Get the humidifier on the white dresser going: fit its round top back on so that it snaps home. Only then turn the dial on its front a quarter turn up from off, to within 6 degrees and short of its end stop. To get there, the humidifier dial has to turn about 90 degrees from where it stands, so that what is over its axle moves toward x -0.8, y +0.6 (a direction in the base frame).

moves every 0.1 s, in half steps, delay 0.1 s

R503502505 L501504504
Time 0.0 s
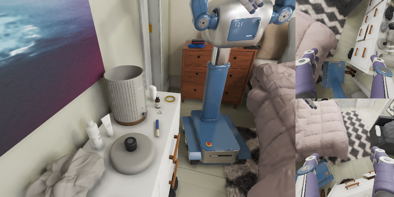C532 R585509394560570461450494414126t500425646i512574647m488574647e559455503 L684523391466587464406465502126t500575645i512426647m488426647e714453496

R505498504 L509502503
R505510504e488532447 L512512504e462522451
R505526504e487548449 L511526505e462536451
R505540504e488560447 L509540503e459548450
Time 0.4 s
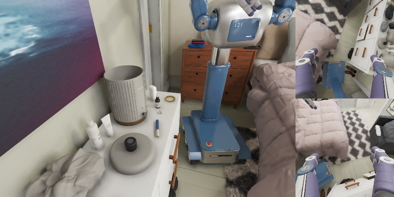C532 R585510394560570461450494413126t500425646i512574647m488574647e559456503 L684525391467587465406465502126t500575645i512426647m488426647e713454496

R505548504e486562447 L507550503e461550449
R505554504e486564447 L507554503e461552449
R505548504e486562447 L508548504e462550451
R505546504e487562449 L509546506e460550452
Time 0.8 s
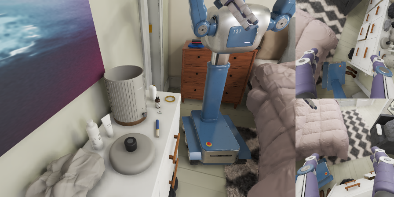C532 R585521394560570461450494413126t500425646i512574647m488574647e558465503 L684535391467587465406465502126t500575645i512426647m488426647e713462496

R505538504e488560450 L508538504e461548454
R503540505e488562450 L508540504e461550454
R503540505e488562450 L508542504e461550454
R505540504e488562450 L508542504e461550454
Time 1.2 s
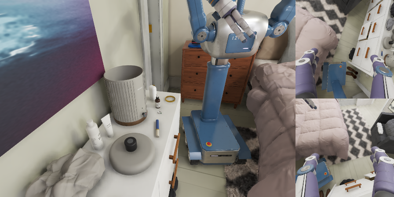C532 R585530394560570461450494413126t500425646i512574647m488574647e558474503 L684544391467587465406465502126t500575645i512426647m488426647e713471496

R505542504e489562452 L508544504e461550454
R505542504e489560452 L508542504e461550454
R505542504e486560451 L508544504e461550454
R505540504e487560453 L507542503e462548455
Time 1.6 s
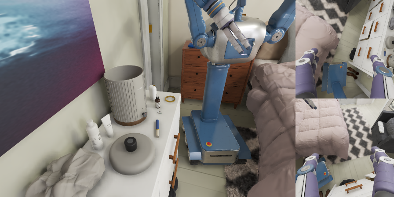C532 R585539394560570461450494413126t500425646i512574647m488574647e558483503 L684553391467587465406465502126t500575645i512426647m488426647e713480496

R503538505e489560452 L507538503e462550455
R503526505e491558455 L507526503e462548458
R505514504e490542453 L508514504e463532460
hold
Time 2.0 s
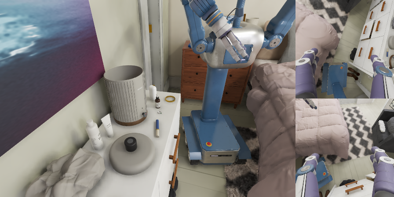C532 R585546394560570461450494413126t500425646i512574647m488574647e558492503 L684560391467587464406465502126t500575645i512426647m488426647e713489496

hold
hold
hold
R502502503t500501500i500499500m500499500
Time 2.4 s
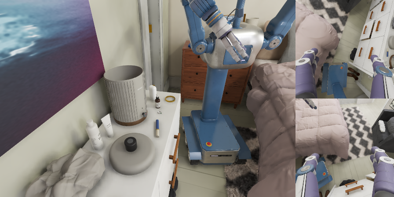C532 R586546394560570461450494413126t500425646i512574647m488574647e559493503 L685560391467587464406465502126t500575645i512426647m488426647e713490496

R491506501499498506500t500512500i500488500m500488500
R479514497497494514500
R464522493495490521500t500511499i500489499m500489499
R452530489495488528500t500507499i500491499m500491499 L507502503
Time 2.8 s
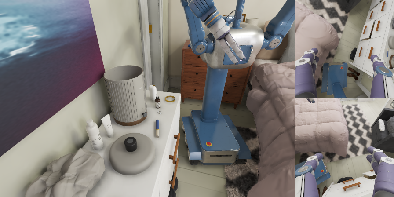C532 R582548393557573462453490412110t500436646i512563647m488563647e558493502 L685560391467587464406465502126t500575645i512426647m488426647e713490496

R435538483493484536500t500506500i500496500m500496500
R424546481492482542500i500499500m500499500
R415550478493480546500t500501502i500494501m500494501
R409552477494478548500t500499500i500497500m500497500
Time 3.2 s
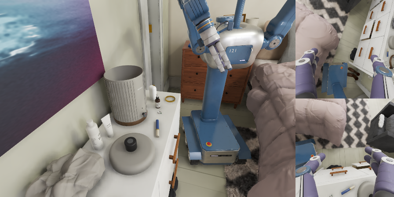C532 R569555390543583464467477409099t500442646i512558647m488558647e555496496 L685560391467587464406465502126t500575645i512426647m488426647e713490496

R407554476493476551500t500501500i500499500m500499500
R407554476493476551500t500510500i500493500m500493500
R408552478495476549500t500502500i500501500m500501500
R408554478496476551500t500506500i500495500m500495500
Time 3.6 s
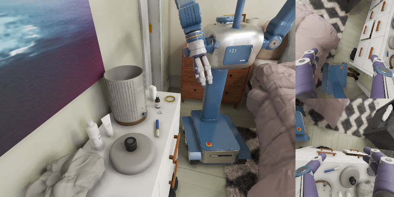C532 R545568383516592465497465406089t500446646i512552647m488552647e552500489 L685560391467587464406465502126t500575645i512426647m488426647e713490496

R405554478496476551500t500497499i500503500m500503500
R407554476496476551500
R405554478498474550500
R406554479498474550500
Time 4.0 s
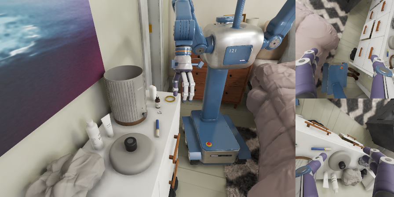C532 R524579377490592463527467410091t500445646i512554647m488554647e549506482 L685560391467587464406465502126t500575645i512426647m488426647e713490496

R406554479498474547500
R407552481498474547500
R408552483499474544500
R417548484499476542500
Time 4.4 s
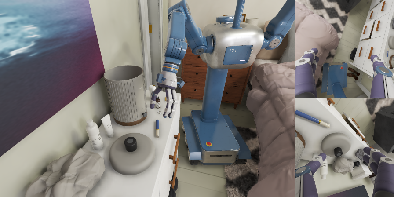C532 R503590371468585458554479418093t500444646i512554647m488554647e544513476 L685560391467587464406465502126t500575645i512426647m488426647e713490496

R427542489500480536500
R442534493500484532500
R453530498498486526500
R465524502499488520500
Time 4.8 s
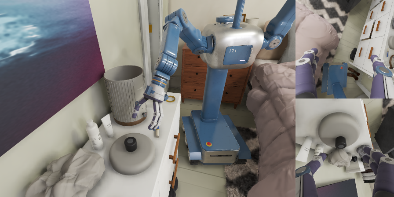C532 R488598366455576452569494427093t500444646i512554647m488554647e539522471 L685560391467587464406465502126t500575645i512426647m488426647e713490496

R478516507499492513500
R491508508501496509500
R502504513501500504500
hold
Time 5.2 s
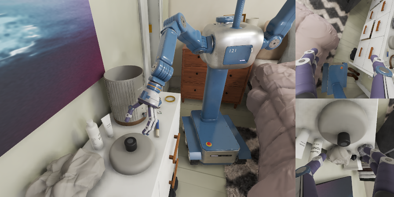C532 R482601364452572449573500432093t500444646i512554647m488554647e537526469 L684560391467587464406465502126t500575645i512426647m488426647e713490496

hold
R506502515
hold
R506504515t500507500i500496500m500496500
